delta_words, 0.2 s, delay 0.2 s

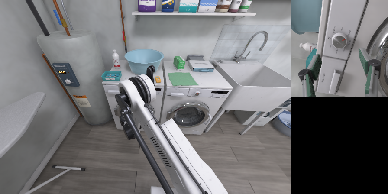R -135 635 710, 6 0 100, 39 92 -2, 80. Camera 1412, 0 66 75, 100 0 0

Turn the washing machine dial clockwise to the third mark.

done
